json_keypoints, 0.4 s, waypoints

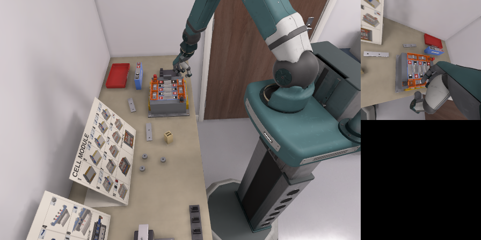R 261 -449 266, -24 23 -94, 52 -79 -33, 17, tips 17 24 107, 17 69 107, 6 44 75. Base. Camera 495 425 936, -16 -65 -74, -97 25 -1
{"arm": {"points": [289.6, -476.4, 379.3, 251.2, -433.9, 272.2, 270.6, -463.2, 260.0], "thumb": [17.2, 24.3, 106.7], "index": [17.2, 69.2, 107.4], "middle": [6.1, 43.7, 74.7]}, "base": [0.0, 0.0, 0.000]}

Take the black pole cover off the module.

{"arm": {"points": [293.4, -466.5, 294.8, 250.9, -439.0, 184.4, 273.5, -467.0, 175.0], "thumb": [17.0, 24.7, 107.0], "index": [17.2, 69.2, 107.3], "middle": [6.1, 43.7, 75.1]}, "base": [-0.1, 0.0, 0.000]}
